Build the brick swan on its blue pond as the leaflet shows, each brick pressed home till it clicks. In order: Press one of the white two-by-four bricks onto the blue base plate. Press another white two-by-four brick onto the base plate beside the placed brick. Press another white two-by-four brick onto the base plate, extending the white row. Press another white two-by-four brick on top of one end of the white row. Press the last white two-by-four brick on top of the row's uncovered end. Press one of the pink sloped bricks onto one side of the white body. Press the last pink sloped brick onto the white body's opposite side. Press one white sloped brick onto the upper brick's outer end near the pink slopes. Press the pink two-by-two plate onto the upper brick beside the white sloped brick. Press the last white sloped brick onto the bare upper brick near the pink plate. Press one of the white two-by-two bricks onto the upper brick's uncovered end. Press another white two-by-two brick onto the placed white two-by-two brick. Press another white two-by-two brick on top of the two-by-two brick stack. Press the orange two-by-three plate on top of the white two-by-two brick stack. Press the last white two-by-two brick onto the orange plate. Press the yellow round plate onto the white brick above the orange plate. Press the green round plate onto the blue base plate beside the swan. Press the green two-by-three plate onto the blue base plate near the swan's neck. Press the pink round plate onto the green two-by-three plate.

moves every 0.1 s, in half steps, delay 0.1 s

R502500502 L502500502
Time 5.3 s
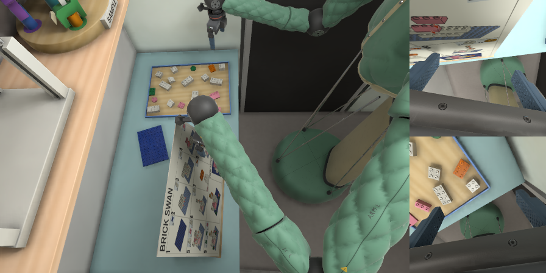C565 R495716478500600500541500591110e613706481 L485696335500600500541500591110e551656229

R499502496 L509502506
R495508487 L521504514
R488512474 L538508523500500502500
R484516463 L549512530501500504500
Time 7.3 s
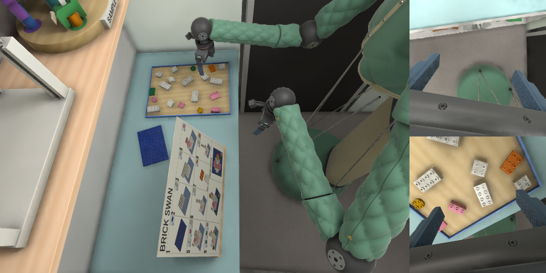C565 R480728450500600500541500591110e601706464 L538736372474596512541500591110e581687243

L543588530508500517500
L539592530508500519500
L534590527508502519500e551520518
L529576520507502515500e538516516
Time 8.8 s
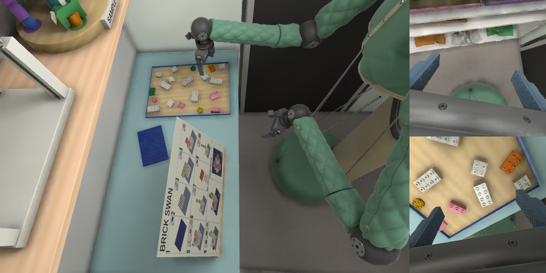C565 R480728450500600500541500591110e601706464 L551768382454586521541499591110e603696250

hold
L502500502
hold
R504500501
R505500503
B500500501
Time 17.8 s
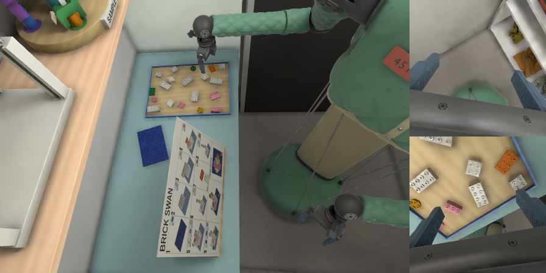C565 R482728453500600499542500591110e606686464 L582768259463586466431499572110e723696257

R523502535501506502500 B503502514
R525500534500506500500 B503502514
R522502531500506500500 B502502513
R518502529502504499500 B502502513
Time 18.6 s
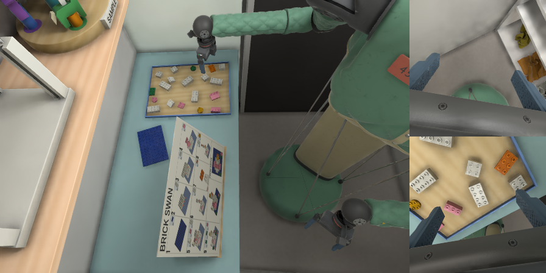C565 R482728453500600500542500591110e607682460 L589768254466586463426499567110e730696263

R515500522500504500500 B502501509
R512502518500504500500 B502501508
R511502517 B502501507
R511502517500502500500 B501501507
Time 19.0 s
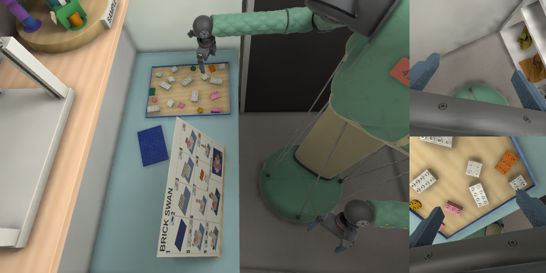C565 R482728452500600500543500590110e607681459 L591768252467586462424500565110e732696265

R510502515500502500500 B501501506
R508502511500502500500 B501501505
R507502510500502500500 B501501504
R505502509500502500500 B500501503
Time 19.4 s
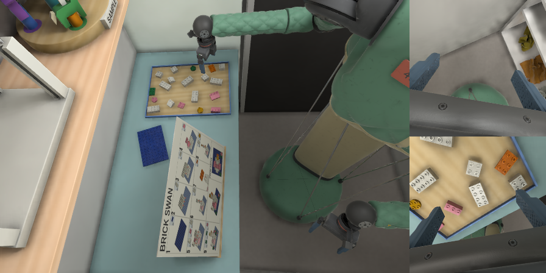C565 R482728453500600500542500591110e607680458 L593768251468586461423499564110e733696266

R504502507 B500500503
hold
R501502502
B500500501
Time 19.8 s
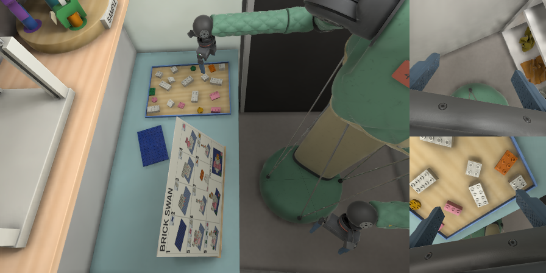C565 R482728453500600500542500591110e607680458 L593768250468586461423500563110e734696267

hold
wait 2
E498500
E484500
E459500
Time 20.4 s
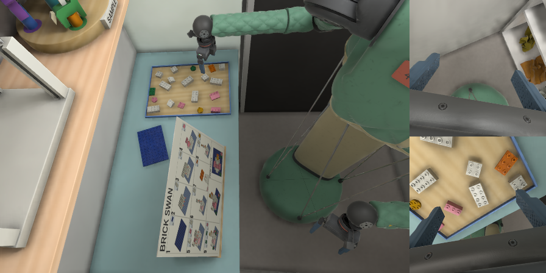C565 R482728453500600500542500591110e607680458 L593768250468586461422500563110e734696267

E427500
E396500
E371500
E351500
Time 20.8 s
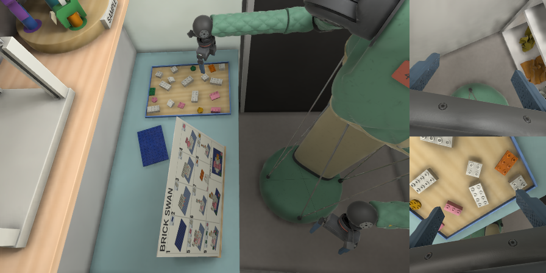C565 R482728453500600500542500591110e607680458 L593768250468586461422500563110e734696267

E340500
E339501
E347501
E365501
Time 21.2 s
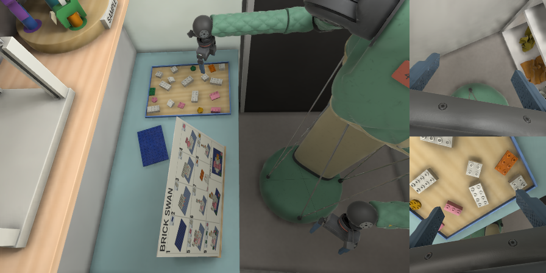C565 R482728453500600500542500591110e607680458 L593768250468586461422500563110e734696267

E390500
E422500
hold
hold
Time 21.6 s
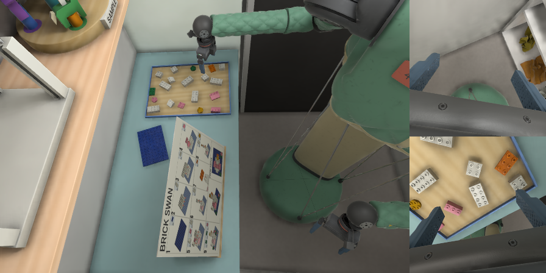C565 R482728453500600500542500591110e607680458 L593768250468586461422500563110e734696267

hold
hold
hold
hold
hold
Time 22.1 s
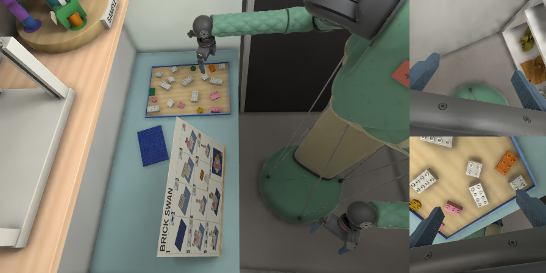C565 R482728453500600500542500591110e607680458 L593768250468586461422500563110e734696267

R493502498500492500500
R482504498500482500500
R470512499500470500500
R461520498500460500500
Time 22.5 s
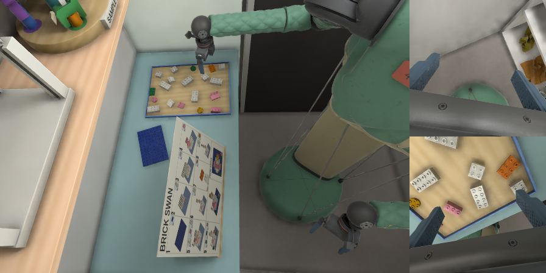C565 R480729453500600500534500594110e605679459 L593768250468586461422499563110e734696267

R449530496500448500500
R442538495500440500460
R437542497500436500460
R438542496501438502460
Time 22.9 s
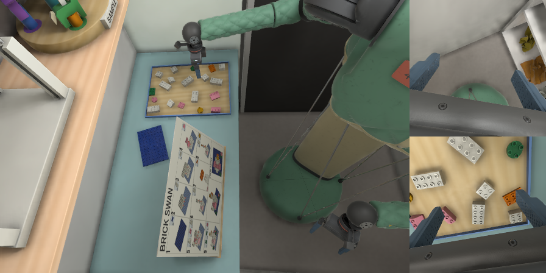C565 R469735452500600500496500600106e594674468 L593768250468586461422500563110e734696267

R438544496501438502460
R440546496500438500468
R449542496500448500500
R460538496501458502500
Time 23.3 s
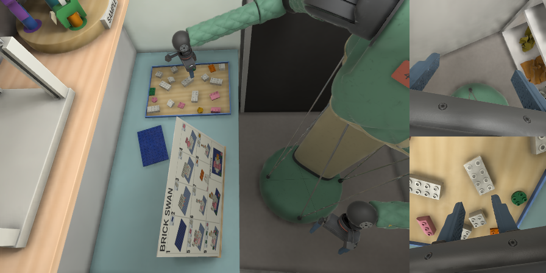C565 R456745451501600500452500588041e578668476 L593768250468586461422500563110e734696267

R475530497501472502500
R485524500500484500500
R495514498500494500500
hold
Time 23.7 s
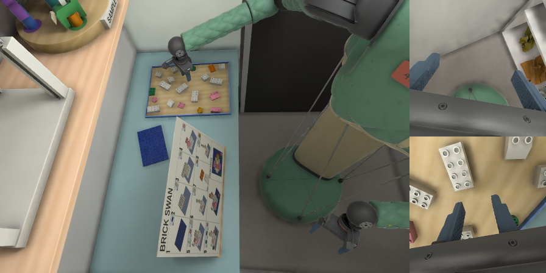C565 R451751451500600500437500578041e569666478 L593768250468586461422500563110e734696267

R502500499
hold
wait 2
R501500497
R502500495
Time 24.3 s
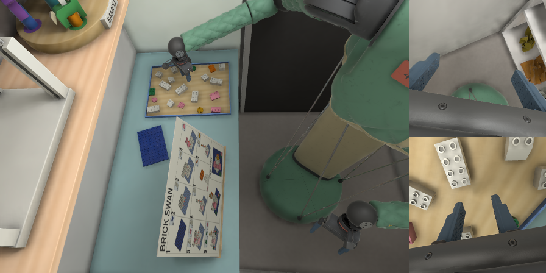C565 R451751451500600500437500578041e569666478 L593768250468586461422500563110e734696267

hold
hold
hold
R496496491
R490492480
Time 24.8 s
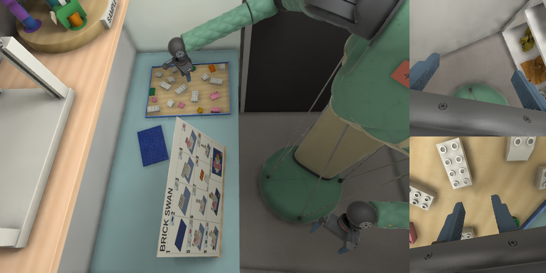C565 R451751451500600500437500578041e569666478 L593768250468586461422500563110e734696267

R480492467500498500500
R475496458
R473498453500498500500
R476502456
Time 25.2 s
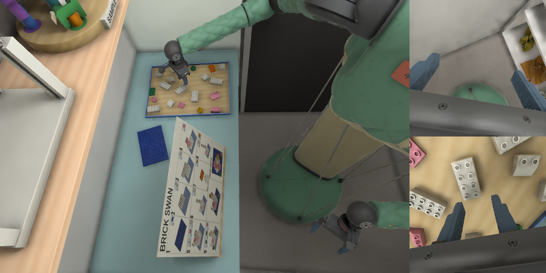C565 R446750444500600500437500577041e565667477 L593768250468586461422500563110e734696267

R484506470500498500500
R491510482
R497508493
hold
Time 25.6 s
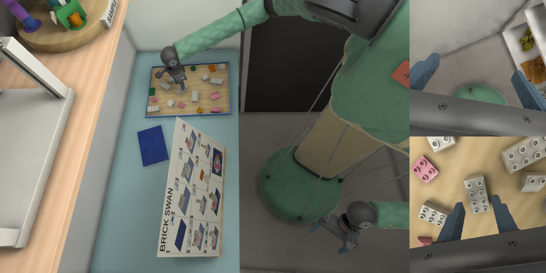C565 R443751438500600500436500577041e560670475 L593768250468586461422500563110e734696267

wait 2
R502512499
R502524499e505514490
R502530499
R502530499
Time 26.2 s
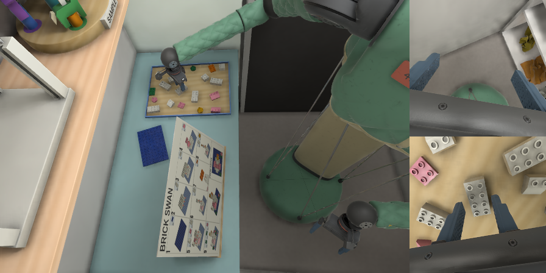C565 R443753438500600500436500577041e560671474 L593768250468586461422500563110e734696267

R500526500
R502520499
R502510499
R502504499
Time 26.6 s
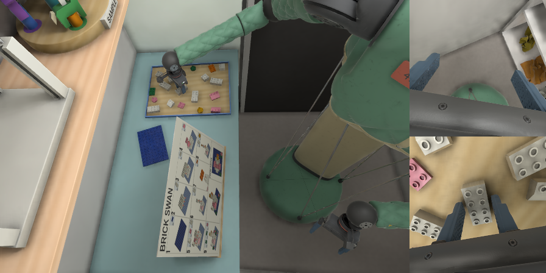C565 R443759438500600500436500577041e559673472 L593768250468586461422500563110e734696267

hold
R502500499500500500460
hold
hold
hold
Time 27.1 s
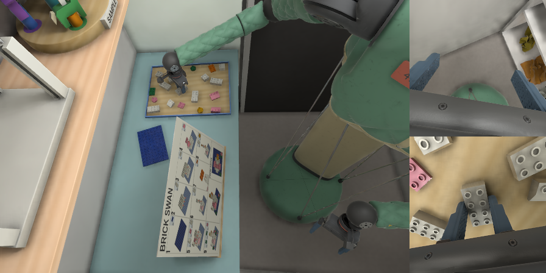C565 R443759438500600500436500577030e559673472 L593768250468586461422500563110e734696267

hold
hold
R500484500
R499468496
R493458477501504502500
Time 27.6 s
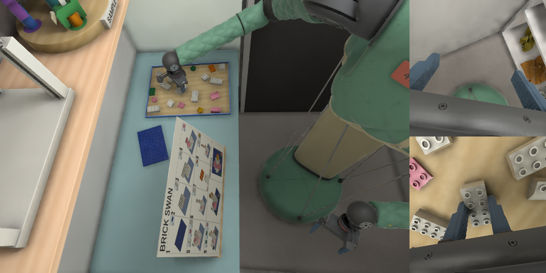C565 R443757438500600500436500577030e559673473 L593768250468586461422500563110e734696267

R486460454500508500500
R476466428500510500500
R469474409500512500500
R467480399500514500500
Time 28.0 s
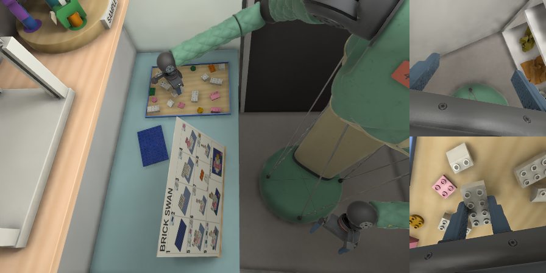C565 R439749427500600500441500580030e556674472 L593768250468586461422500563110e734696267

R466484397500514500500
R466488397498514501500
R465488395498514501500
R465490395500516500500
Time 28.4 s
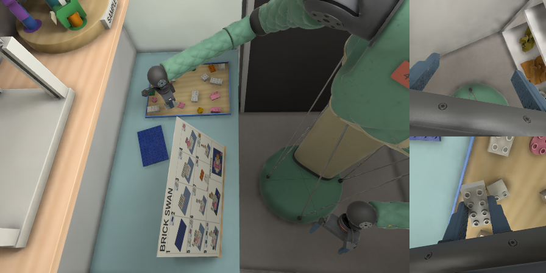C565 R431746405500600500449500586030e545681463 L593768250468586461422500563110e734696267

R466492397500514500500
R465492395500514500500
R465494395500514500500e445538425
R465496395500516500500e445538421
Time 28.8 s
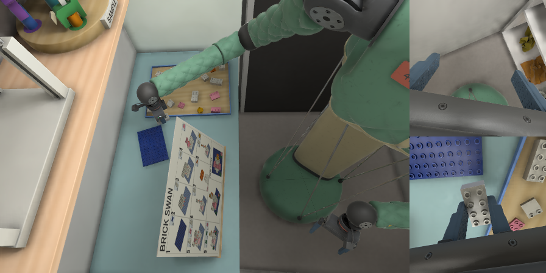C565 R424744384500600500459500591030e532689451 L593768250468586461422500563110e734696267

R466498397498516501500
R467498401498514501500
R468500403500514500500
R473504414500512500500
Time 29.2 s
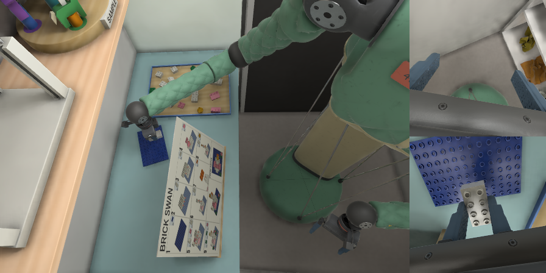C565 R416744362500600500469500595030e521696434 L593768250468586461422500563110e734696267

R479508431500510500500
R488516459
R495522483498502501500
R500516496
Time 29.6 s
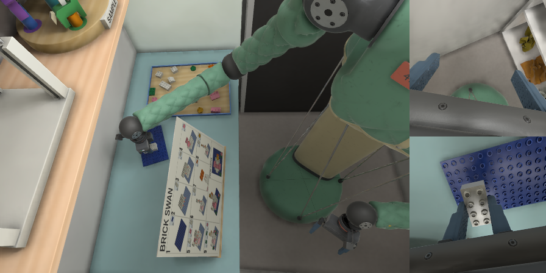C565 R412746350501600500475500597030e514699422 L593768250468586461422500563110e734696267

hold
hold
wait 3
R503500503
hold
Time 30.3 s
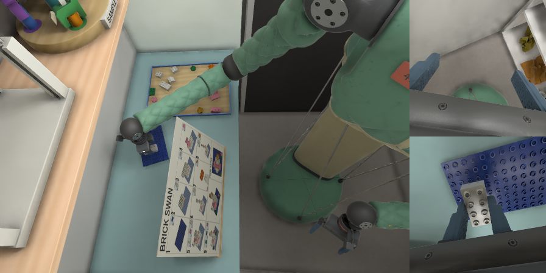C565 R412748349501600500475501597030e514700421 L593768250468586461422500563110e734696267

hold
hold
R502510499
R501522497502498499500
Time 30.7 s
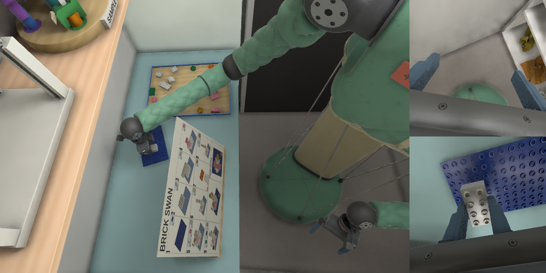C565 R412748349501600500475501597030e514700421 L593768250468586461422500563110e734696267

R503528497502496499500
R503528497501496502500
R504530499
R502526499
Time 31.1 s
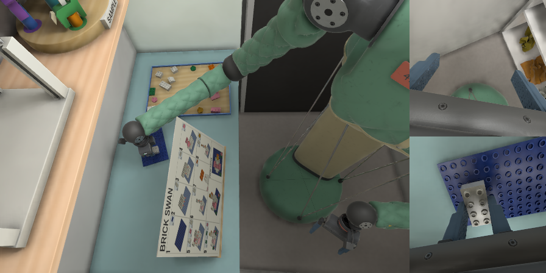C565 R412754349500600500473500596030e514700420 L593768250468586461422500563110e734696267

R502516499
R502506499500500500500
hold
hold
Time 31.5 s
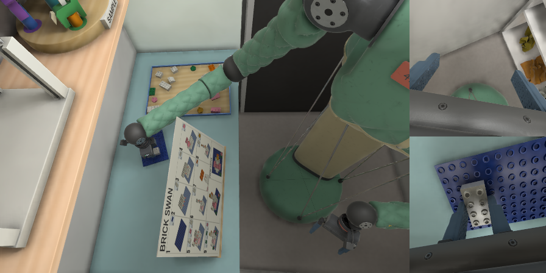C565 R412757349500600500473500596030e515701420 L593768250468586461422500563110e734696267

R501502502
R501506502
R502508499
R502508499
hold
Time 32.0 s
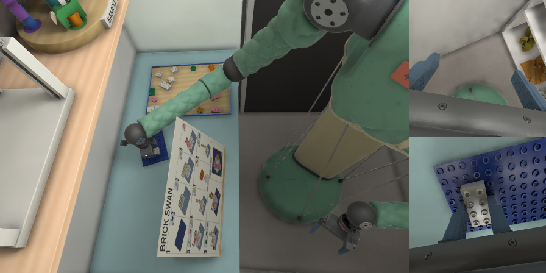C565 R412758349500600500473500596030e515701420 L593768250468586461422500563110e734696267

R501502502
R502502499
R504502499
R504502500
R505504502
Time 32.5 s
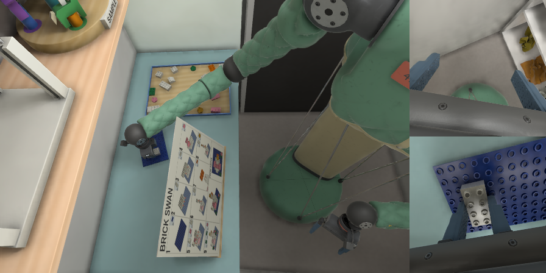C565 R412758348500600500473500596030e515701419 L593768250468586461422500563110e734696267

R503508503
R503514501
R501518502
R501524502
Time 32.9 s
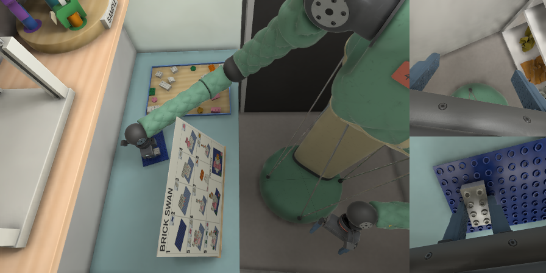C565 R412758349500600500473500596030e515701419 L593768250468586461422499563110e734696267

R503528501
R503532501
hold
hold
R503518501
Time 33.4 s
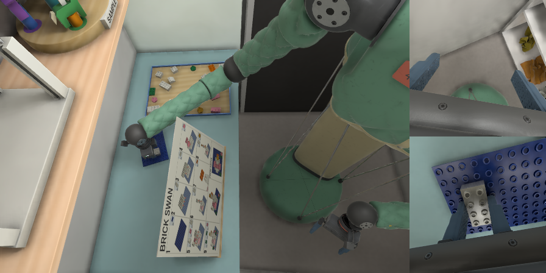C565 R412759348500600500473500596030e515701419 L594768250468586461422499563110e734696267

R503508501
R503500501
R503494501
hold
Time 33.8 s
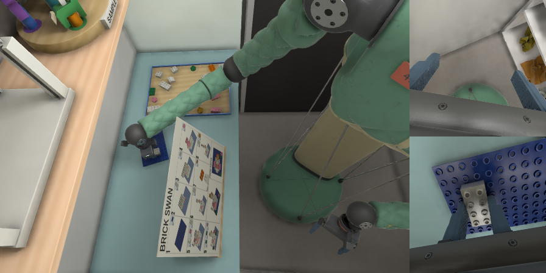C565 R412759348500600500473500596030e515701419 L593768250468586461422500563110e734696267

hold
hold
hold
R502504499
R502508499500500500510
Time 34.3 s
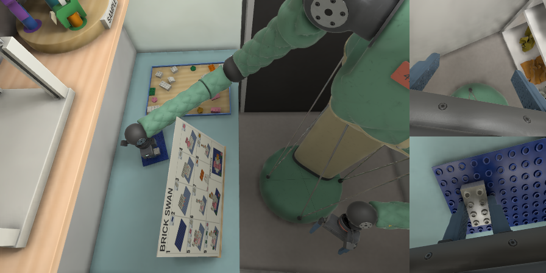C565 R412758349501600500473500596030e515701420 L593768250468586461422500563110e734696267

hold
hold
hold
R501498502
